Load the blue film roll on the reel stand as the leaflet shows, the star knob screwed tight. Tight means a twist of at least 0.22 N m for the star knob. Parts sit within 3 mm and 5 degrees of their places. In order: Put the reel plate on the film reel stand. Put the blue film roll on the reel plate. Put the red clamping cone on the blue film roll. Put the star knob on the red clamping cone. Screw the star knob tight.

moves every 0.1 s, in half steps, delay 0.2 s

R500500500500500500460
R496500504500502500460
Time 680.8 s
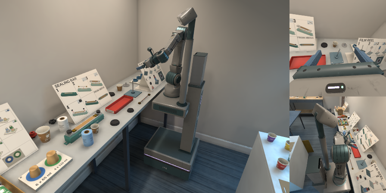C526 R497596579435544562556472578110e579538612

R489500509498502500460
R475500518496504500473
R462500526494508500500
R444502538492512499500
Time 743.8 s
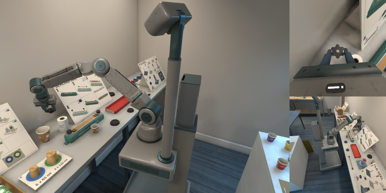C526 R355641481489591540597500526041e446568482

R576440527499504499500e576442510
R577448534e579446504
R578460544501504499500e581452503
R578472555
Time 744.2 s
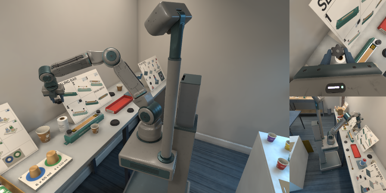C526 R371626486490591540597500524041e463555485

R578486564499504499500
R576492571
R573498576
R571500579500504500500
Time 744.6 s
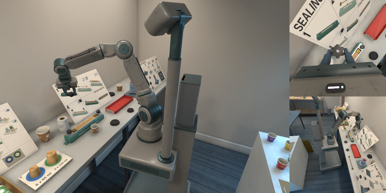C526 R388621498491591540598500522041e481546484

R566500583
R561498586
R556498590500502500500
R555500592500504500500
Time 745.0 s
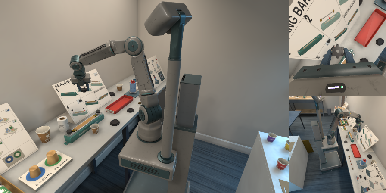C526 R403621516492591540598500520041e493542481

R553500593e525500512
R553500590500502500500
R559500587501504499500
R562498585
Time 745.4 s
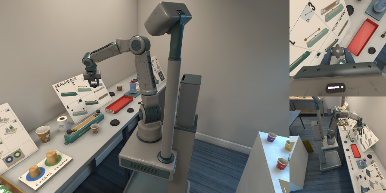C526 R415621536492591540598500518041e499541482

R566498581500502500500
R572500578
R576504574500502500500
R579506568500504500500
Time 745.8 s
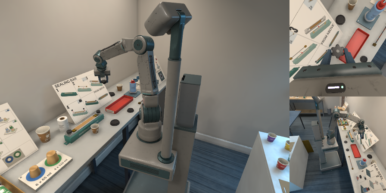C526 R429621555493591540599500517041e503541483

R581508564
R585512563500502500500
R584516561500504500500
R581518564e528508529
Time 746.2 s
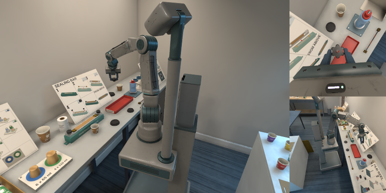C526 R447622570494591540599500515041e508541485

R574518571
R569520575500502500500
R559520576501504499500
R552516575
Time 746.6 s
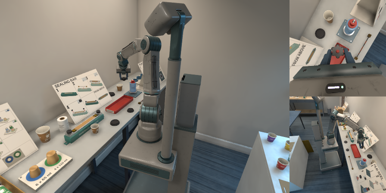C526 R464626585495591540599500513041e513544493

R543512565501502501500
R533510552501502501500
R522508534
R514504523
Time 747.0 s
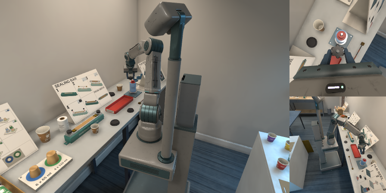C526 R475630600495591540599500511041e517549503

hold
R501500501
hold
hold
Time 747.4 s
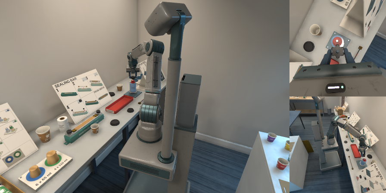C526 R477631604496591541599500511041e518550505

hold
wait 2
R500500508
R497502520
R495504532
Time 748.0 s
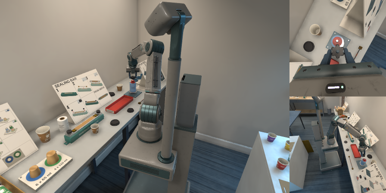C526 R477631605496591541599500511041e518550506

R495506541497500500500
R496506537
R498506527
R498508513
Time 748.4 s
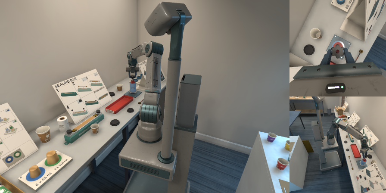C526 R476632612496592539599500511041e517555513

R500514503
R500518500
R499516499
R499512499
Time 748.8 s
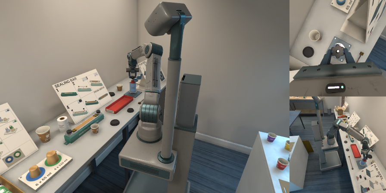C526 R476635614496592540599500510041e517556515

R500508500
R500508500
hold
hold
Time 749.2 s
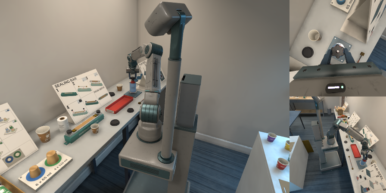C526 R476636614495591541599500510041e517556515

R500504500
R500500500499500499523
hold
hold
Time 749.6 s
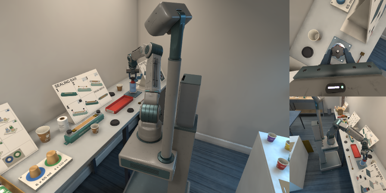C526 R476636614496591540599500510041e517556515

hold
hold
R500500500494500500500
R499500501489500500500
R499498501483502500500
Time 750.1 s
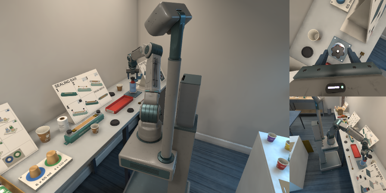C526 R476636614496592539599500510064e517557516

R499494501476504498500
R500494500472504497500
R500500500469504497500
R500502500469504497500
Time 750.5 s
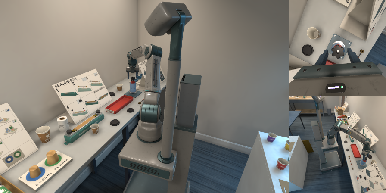C526 R476635614498597525600500508064e516563523

R500502500473502498500
R499502499479502498500
R500500497486502500500
hold
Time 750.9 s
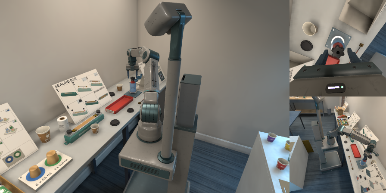C526 R476636614500600504600500506064e512572532

hold
hold
hold
hold
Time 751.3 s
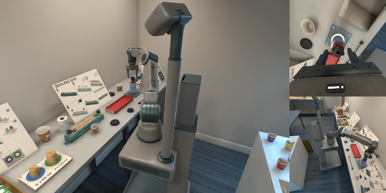C526 R476636614500600500600500506064e512573533

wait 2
R501504499499498499500
R503510500499496499460
R501508501500496500460
R500502500500498500460
R500500500500500500490
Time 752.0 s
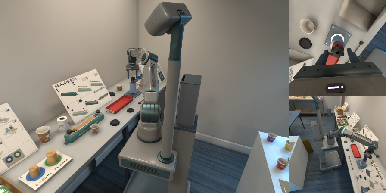C526 R476637614501600499600500507041e512574533

R500502500500500500490
R500504500500500500490
R500506500
hold
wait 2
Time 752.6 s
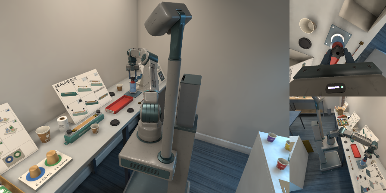C526 R476637614501600499600499508041e512574534

hold
R500506500500544500500
R500506500500588500500
R500506500500606500500
R500506500501608499500e490494496
R500506500501606499500
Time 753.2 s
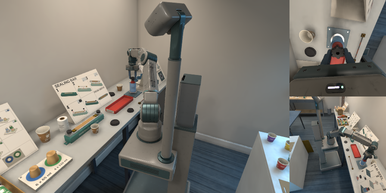C526 R476637614500600499590500457041e509573533

R500506500501606499500
R500506500500608497500
R500506500499608499500
R500506500499608499500
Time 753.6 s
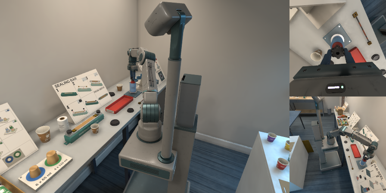C526 R476637614499600499532500405041e507571531

R499506501500608497500
R499504501500606497500
R499504501499606499500
R499504501499608499500
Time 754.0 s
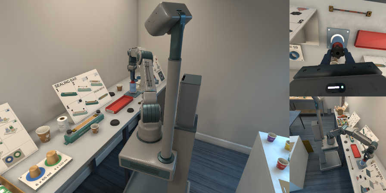C526 R476637614499600500455500411041e502570530

R500504503500608497500
R500504503499608499500
R500504503499608499500
R500504503500606497500
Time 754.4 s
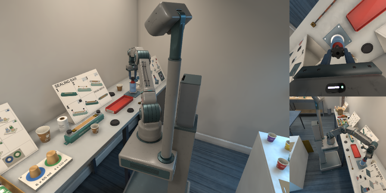C526 R476637613499600500404499470041e498569528

R500504503500606497500
R500502503500608497500e484502498
R500502503500608497500
R500502503500608497500
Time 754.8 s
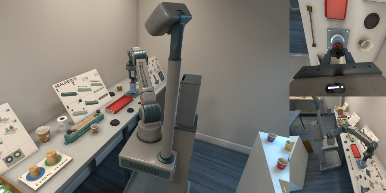C526 R476637613499600501412499548041e494569527

R500502503500608497500
R501502501500606497500
R501502501500606497500
R501502501499608499500
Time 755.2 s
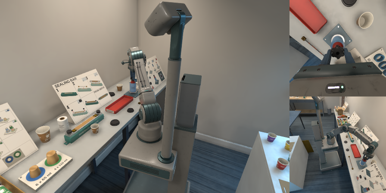C526 R476637614500600501473499596041e490570526

R501502501499608499500
R501500501499606499500
R501500501499598499500
R501500501499562499500
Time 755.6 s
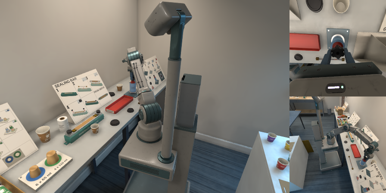C526 R476638614500600501551499586041e485571526

hold
R501500501499504499500
hold
hold
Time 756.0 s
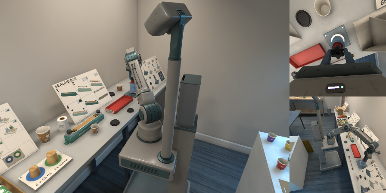C526 R476638614500600500572499569041e484572526

R501500501499500499515
hold
hold
hold
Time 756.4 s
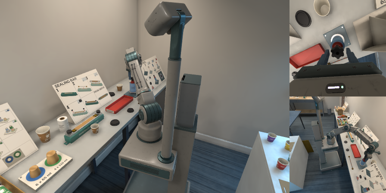C526 R476638614501600500573499569056e484572526

R500500500500492500500
R500500500500454500500
R500500500500414500500
R499500499500398503500
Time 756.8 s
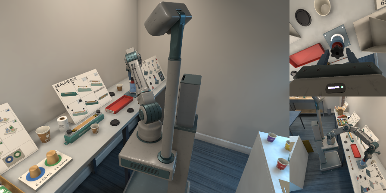C526 R476638614501600500554499584056e484572526

R500500500500394503500
R500498500500394500500
R500500500500394500500
R499500499499394501500
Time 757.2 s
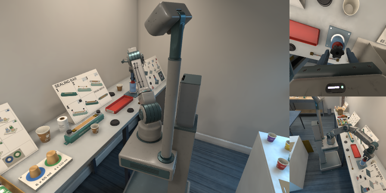C526 R476638614501600501488499599056e488570527

R500500500499394501500e527498505
R500500500500394500500
R500500500500394500500
R499500499500394500500
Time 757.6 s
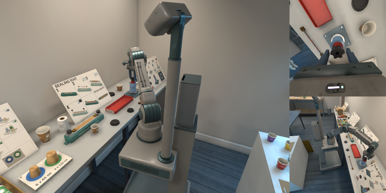C526 R476638614500600501420500560056e493570527

R500500500499394501500
R500498500499394501500
R500500500499394501500
R499500499501394501500
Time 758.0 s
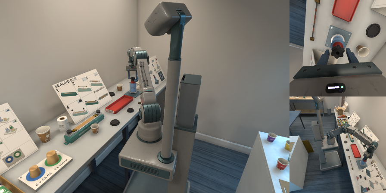C526 R476638614500600500401500484056e497570528

R499500499501394501500
R500500500500392500500
R500500500500392500500
R500500500499394501500
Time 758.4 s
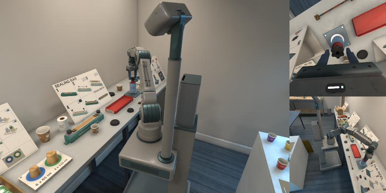C526 R476638614499600500444500417056e501570529

R500500500499394501500e524510510
R500502500500394500500
R500500500500394500500
R499498499500394500500
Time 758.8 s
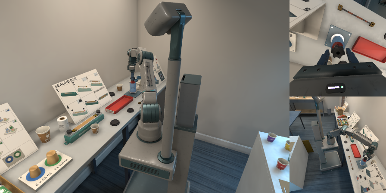C526 R476638614499600499521499402056e506571531

R500500500500394500500
R501500499499394501500
R500500500499402501500
R500500500500438500500
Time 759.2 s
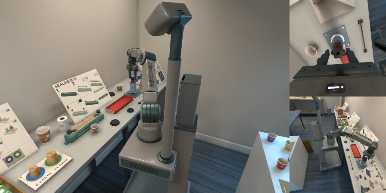C526 R476638614500600499585499447056e509573533

hold
hold
R500500500501500501460
R500500500500500500460
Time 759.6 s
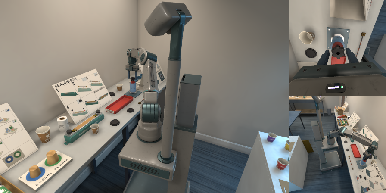C526 R476638614501600499596499472056e510573533

R497500500500502500460
hold
R499500501500508500500
R499500501500544500500
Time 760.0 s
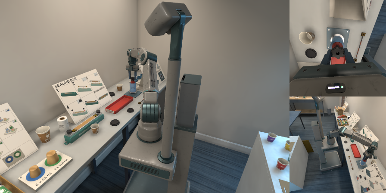C526 R476638614501600499596499472041e510573533

R499500501500584500500
R499500501500604500500
R499500501501608499500
R499500501501608499500e489494494
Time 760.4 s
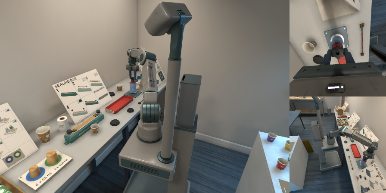C526 R476638614500600499561499421041e508572532

R499500501501608499500
R499500501501608499500
R499500501501608499500
R499500501501608499500
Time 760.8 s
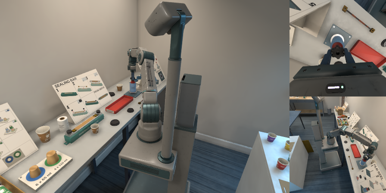C526 R476638614499600499496499400041e505571531

R499500501500608497500
R499500501500608497500
R499500501501608499500
R499500501501608499500
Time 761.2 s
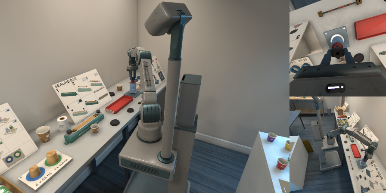C526 R476638614499600500425499434041e500570529

R500500503500608497500
R500500503500608497500
R500500503501608499500
R500500503501608499500
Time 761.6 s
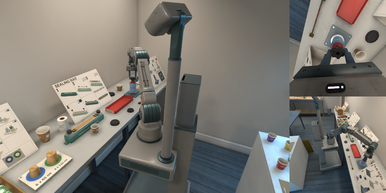C526 R476638614499600500400499508041e496569528

R500500503500608497500e484502498
R500500503500608497500
R500500503500608497500
R500498503500608497500
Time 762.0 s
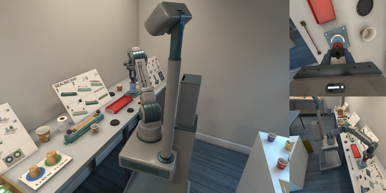C526 R476638614499600501437499578041e492569527

R500498503500608497500
R501498501500608497500
R501498501499606499500
R501498501499606499500
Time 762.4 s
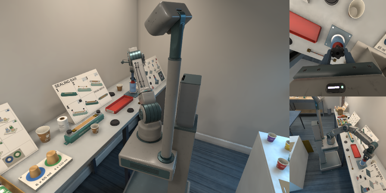C526 R476638614500600501513499599041e487570526

R501498501499600499500
R501498501499564499500
R501498501499524499500
hold
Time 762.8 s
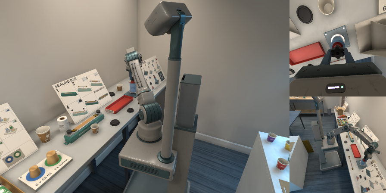C526 R476638614500600500571500571041e484571526

hold
R501498501499500499515
hold
hold
hold
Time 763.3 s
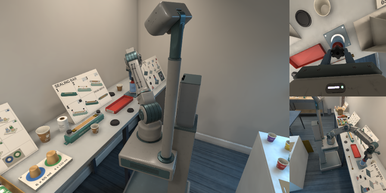C526 R476638614501600500572499569056e484572526

R500500500500492500500
R500500500500456500500
R500500500500416500500
R500500500499398501500
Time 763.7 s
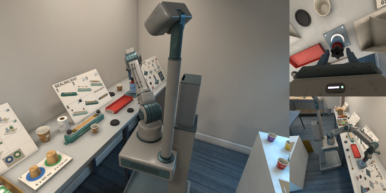C526 R476638614501600500567499574056e484572526

R500500500499394501500
R500500500501392501500
R499498499501394501500
R499500499499394501500
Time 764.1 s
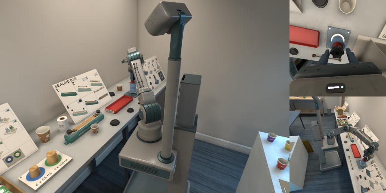C526 R476638614501600500498500600056e488570527

R500500500499394501500
R500500500500394500500e527498505
R500500500500394500500
R500500500500394500500
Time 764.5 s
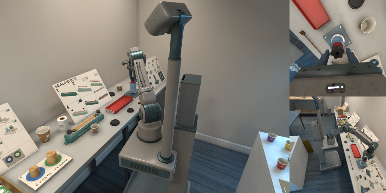C526 R476638614500600501426500568056e493570527

R499500499499394501500
R500498497499394501500
R500500500500394500500
R500500500500394500500
